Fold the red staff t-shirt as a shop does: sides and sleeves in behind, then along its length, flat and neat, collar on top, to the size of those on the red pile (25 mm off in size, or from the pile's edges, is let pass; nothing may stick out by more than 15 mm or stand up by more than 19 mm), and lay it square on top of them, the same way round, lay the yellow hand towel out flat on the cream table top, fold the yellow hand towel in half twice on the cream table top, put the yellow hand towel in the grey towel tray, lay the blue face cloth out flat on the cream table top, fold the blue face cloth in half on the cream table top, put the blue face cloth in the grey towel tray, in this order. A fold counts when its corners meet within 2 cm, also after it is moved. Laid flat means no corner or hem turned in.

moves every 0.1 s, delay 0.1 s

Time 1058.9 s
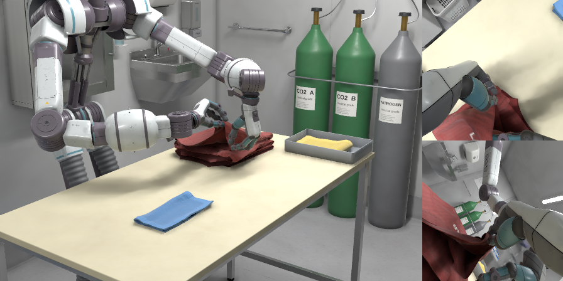C517 R512648803573549549498431572000t522547654i531564655m506563655e366642743 L524666787446575539439433543003t522453652i530429654m506430654e516614891

L490506506t500499500i500503500m500501500
L490505506t499504502i500498501m500498501
L491505505
L492505504t500502501
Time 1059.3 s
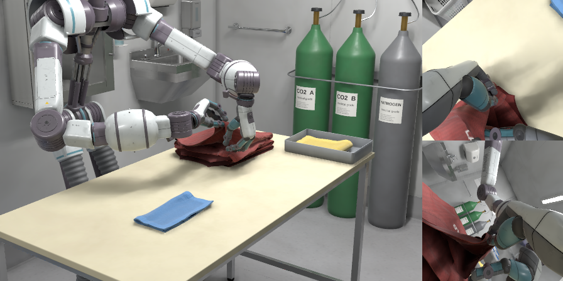C517 R512648803572549549498431572000t522547654i531564655m506563655e366642743 L520668789446575539439433543002t522453653i530431654m506430654e515616894

L494504503
L496503502
hold
hold
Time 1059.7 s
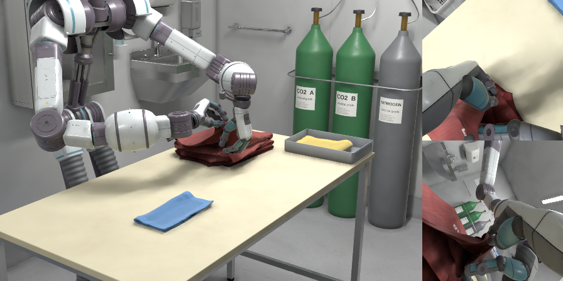C517 R512648803573549549498431572000t522547654i531564655m506563655e366642743 L517670791446574539439433543006t521455654i530429655m506429655e515618895

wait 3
L499501501
hold
L499502501
L500503500
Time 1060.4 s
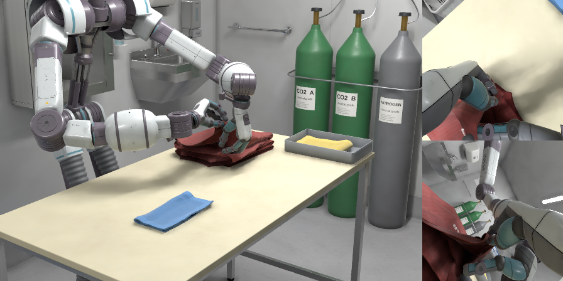C517 R512648803573549549498431572000t522547654i531564655m506563655e366642743 L517670791446574539439433543006t521455654i530429655m506429655e515618895

L500504500
L500503500
L500503500
L500500500
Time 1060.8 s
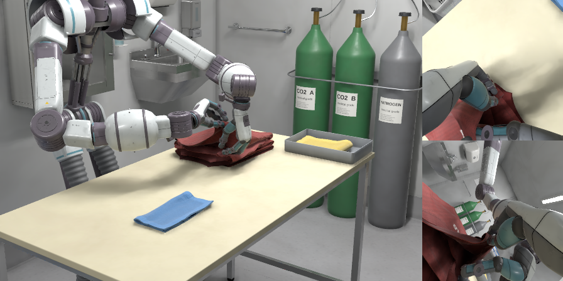C517 R512648803573549549498431572000t522547654i531564655m506563655e366642743 L517672791445574539440433543006t521455654i530429655m506429654e514619896

hold
hold
hold
hold
hold
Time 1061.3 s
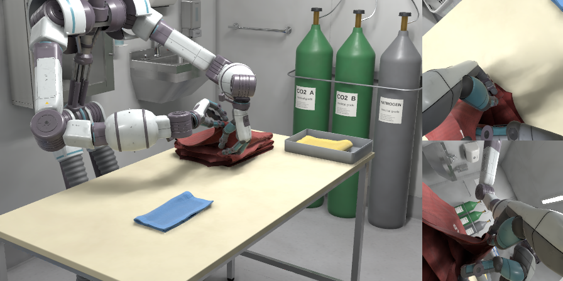C517 R512648803573549549498431572000t522547654i531564655m506563655e366642743 L517672791446574539439433543006t521455654i530429655m506429654e514619896

hold
R499500501 L499500501
R498499502 L498501502m501499500
R497499503 L497501502
R497498503 L497501502
R497498504 L497501502
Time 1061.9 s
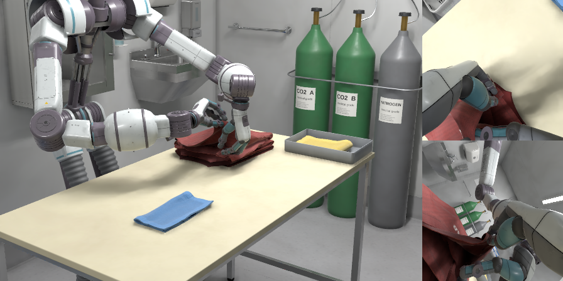C517 R511648804573549549498431572000t522547654i531564655m506563655e365642743 L516672792446574539439433543006t522455653i530429655m506429654e514619896

R496498504 L498501502
R496498504 L498501502m499499501
R496498504 L497500502
R496498505 L497500502
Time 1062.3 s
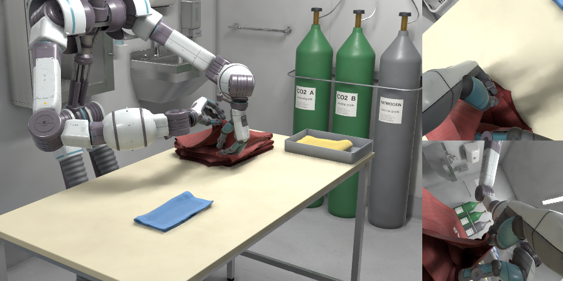C517 R509647806573549548498431572000t522547654i531564655m506563655e364642743 L515672793446575539439433543006t522455653i530429655m506429655e514619897

R496498505 L497501502
R497498504 L497501503
R497499504 L497500503
R496499504 L496500503
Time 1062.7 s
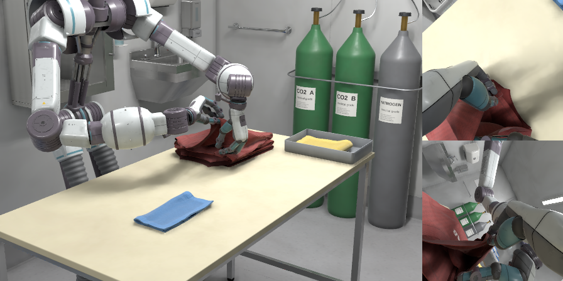C517 R508646808573549548498431572000t522547654i531564655m506563655e362642743 L513672794446575539439433543006t522455653i530429655m506428655e514620898

R496498504 L496501502m500500499
R496498504 L496501503
R497498504 L496500503
R497498504e498497497 L496500503
